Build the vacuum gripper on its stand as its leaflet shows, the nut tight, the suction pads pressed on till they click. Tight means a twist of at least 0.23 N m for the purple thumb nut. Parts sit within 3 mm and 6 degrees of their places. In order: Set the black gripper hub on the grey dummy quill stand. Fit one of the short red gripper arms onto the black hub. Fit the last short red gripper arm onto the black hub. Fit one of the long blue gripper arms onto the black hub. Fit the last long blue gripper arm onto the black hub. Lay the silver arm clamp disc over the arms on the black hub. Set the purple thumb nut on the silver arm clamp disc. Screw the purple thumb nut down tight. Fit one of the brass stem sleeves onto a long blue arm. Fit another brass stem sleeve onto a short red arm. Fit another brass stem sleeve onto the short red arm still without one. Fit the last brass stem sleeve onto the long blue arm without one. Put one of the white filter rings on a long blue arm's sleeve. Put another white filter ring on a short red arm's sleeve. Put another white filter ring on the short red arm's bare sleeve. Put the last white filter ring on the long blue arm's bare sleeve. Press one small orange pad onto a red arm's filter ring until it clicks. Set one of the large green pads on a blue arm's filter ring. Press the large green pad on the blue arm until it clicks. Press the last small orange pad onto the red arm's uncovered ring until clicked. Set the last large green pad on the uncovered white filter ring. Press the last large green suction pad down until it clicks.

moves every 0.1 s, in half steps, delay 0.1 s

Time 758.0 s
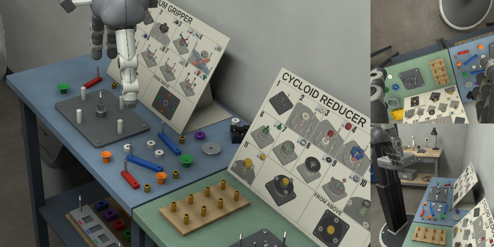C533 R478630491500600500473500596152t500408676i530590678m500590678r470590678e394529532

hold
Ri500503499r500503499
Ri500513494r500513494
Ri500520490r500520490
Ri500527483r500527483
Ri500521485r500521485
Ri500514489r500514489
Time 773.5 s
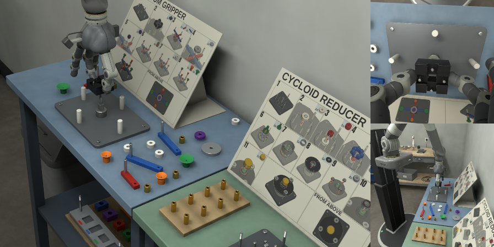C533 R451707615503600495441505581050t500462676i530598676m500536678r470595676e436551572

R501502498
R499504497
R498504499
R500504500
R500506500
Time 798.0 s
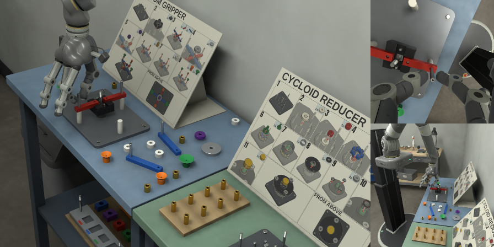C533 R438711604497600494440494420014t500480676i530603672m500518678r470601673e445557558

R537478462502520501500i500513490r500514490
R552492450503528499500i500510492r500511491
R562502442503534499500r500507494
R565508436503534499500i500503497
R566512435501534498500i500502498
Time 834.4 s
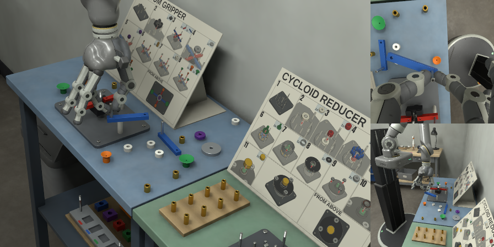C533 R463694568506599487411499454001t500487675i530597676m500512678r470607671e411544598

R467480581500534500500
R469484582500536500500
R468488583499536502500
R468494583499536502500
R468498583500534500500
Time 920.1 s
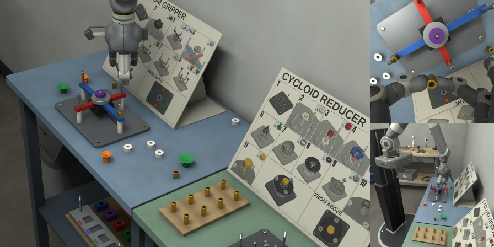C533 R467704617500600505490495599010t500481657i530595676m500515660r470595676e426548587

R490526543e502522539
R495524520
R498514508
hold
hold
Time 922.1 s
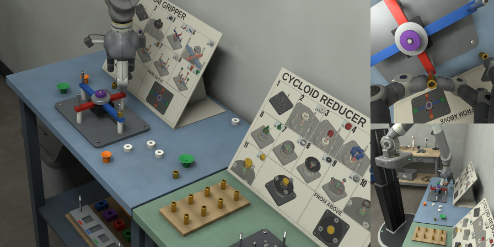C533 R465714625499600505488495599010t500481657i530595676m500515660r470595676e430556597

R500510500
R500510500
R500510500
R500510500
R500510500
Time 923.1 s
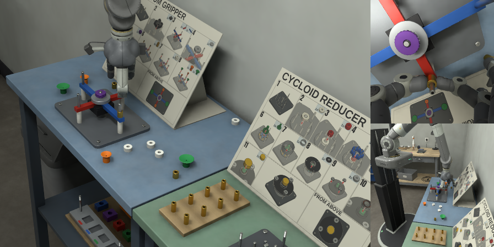C533 R465720625499600505488495599010t500481657i530595676m500515660r470595676e433560598

R500508500
hold
hold
hold
Rt500504498m500493497
R500498500t500501499m500498499
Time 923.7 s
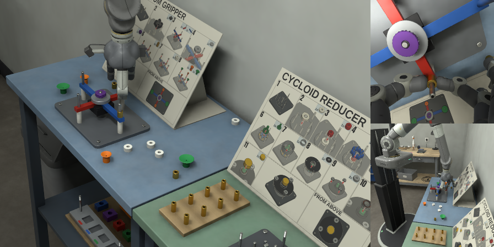C533 R465721625499600505488495599010t500481657i530595676m500515660r470595676e434562599

Rt500499500m500501500
R500494500t500498500m500502500
R501476498500498500500t500497500m500503500
R508454495498496499500t500496500m500504499
R529446483498486499500t500496500i500515492m500505500r500514493
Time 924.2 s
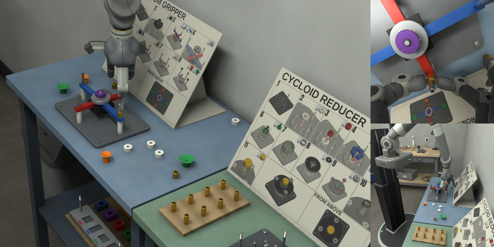C533 R466718625499600505487495599015t500479657i530595677m500518660r470595676e432560598

R552450469496476500500i500519489r500520489
R563468443496474500500i500519489r500519488
R561484420497476501500i500516489r500515489
R551496405500478500500i500511491r500511492
R545504399500482500500i500507494r500507494e530502439
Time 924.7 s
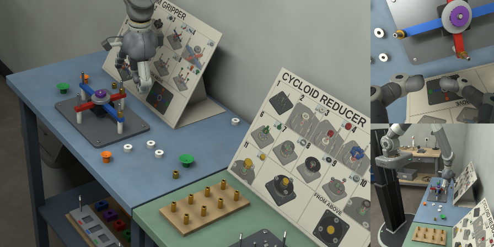C533 R480708611499600502466497594023t500476657i530619662m500522660r470619662e434554587

R543510400500486500500i500504496r500503497e529508441
R542512401500490500500r500502498e531510437
R542516401500492500500e532514435
R542518401502492501500i500501499e532520435
R542524404502494501500r500504496
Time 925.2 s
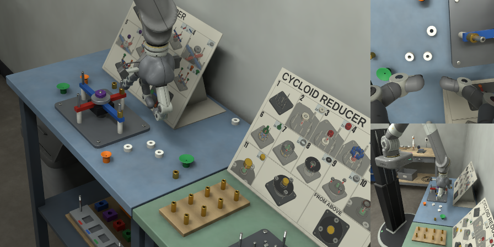C533 R491711583498600503455496589023t500475657i530624657m500522660r470622659e443557569

R544526405501496498500
R544532405
R542534408500498500500r500503497
R535538423r500503497
R528538440501500498500
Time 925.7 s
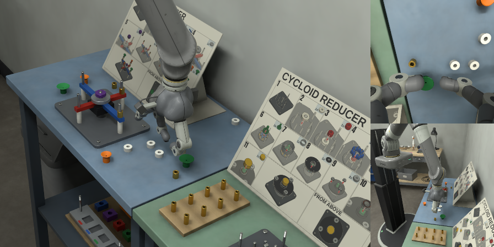C533 R503720557497600504452495588023t500475657i530624657m500522660r470621660e452566551

R517532461
R507524481r500503497
R501514494
hold
Rr500503497
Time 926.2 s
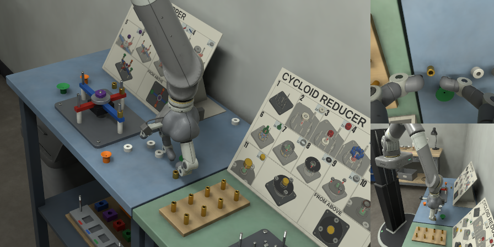C533 R506727550498600505452495588023t500475657i530624657m500522660r470620661e456573544

hold
R500502500r500503497
R501514503r500503497
R501528503r500506494
R502538501
R502538501r500507494
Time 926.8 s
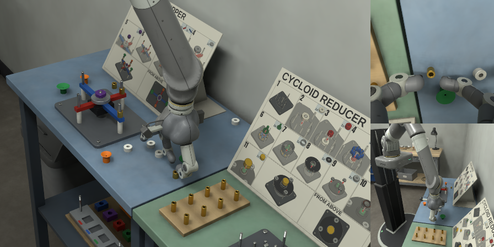C533 R506729550498600504452495588023t500475657i530624657m500522660r470618663e457575544

R499528502
R500518500500500500500r500504497
Rr500503497
hold
hold
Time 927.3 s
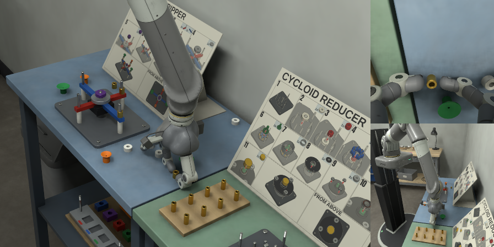C533 R506737550497600504452495588023t500475657i530624657m500522660r470623658e460581544

hold
R500500500500502500500t500505500m500495500
hold
R500500500500502500500m500495500
Rt500503501m500495500
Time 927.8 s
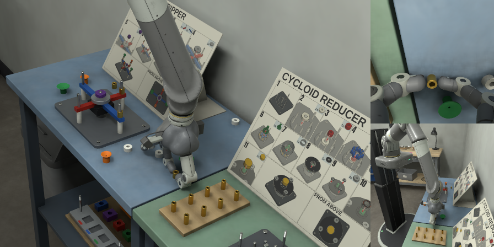C533 R506737550498600504453495588017t500478657i530624657m500519660r470625657e460581544

Rt500503501m500495500
Rt500499500m500499499
Rt500501498i500498502m500496497r500497503
R499496502t500503497i500494505m500493495r500493506
R496474502500498500500t500505497i500493506m500492496r500493506
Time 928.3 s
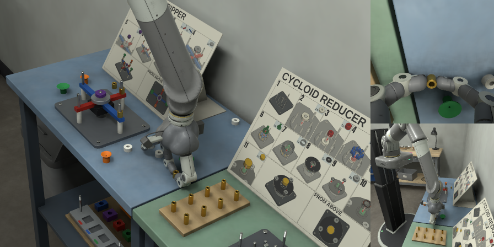C533 R506736550498600504454495588012t500480658i530624657m500516660r470625657e460581544

R491446506i500492506r500492506e480456509
R477426519500498500500t500505498i500492506m500492497r500492506e466434517
R459418533i500492506r500492506e455424524
R441424546t500506498i500492505m500492497r500492505
R431436556501498503500i500492505r500492505
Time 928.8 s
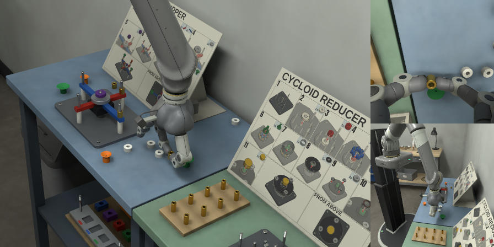C533 R503724553498600505452495588010t500481657i530614665m500514659r470614666e453567547

R423452561i500492505m500491496r500492505
R419462563499498502500i500492505r500492505
R418468565i500492504r500493504
R415474566
R415480566502498501500i500495502
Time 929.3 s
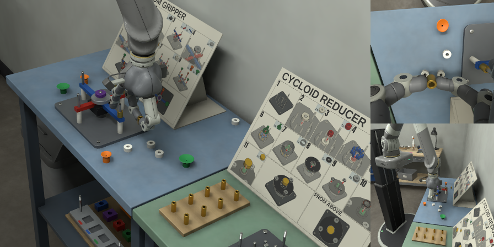C533 R480708571498600504451495587009t500481657i530600674m500514660r470601674e439550558

R414484567
R414490567501498503500
R413494569
R413498569499498502500
R417502567500496500500
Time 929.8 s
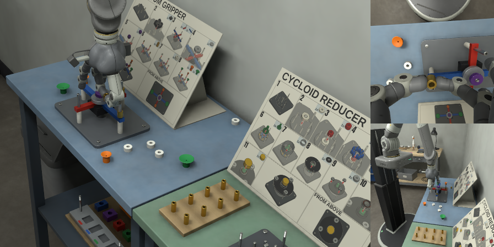C533 R456704590497600504450495586009t500481657i530596676m500514660r470599675e427543570

R425510557
R439516547
R461520530
R481520516
R492512505
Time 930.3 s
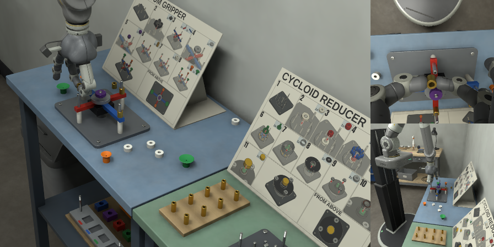C533 R438707604498600504448495586009t500481657i530596676m500514660r470599675e421543583

R499502502502498501500
hold
hold
hold
R500502500
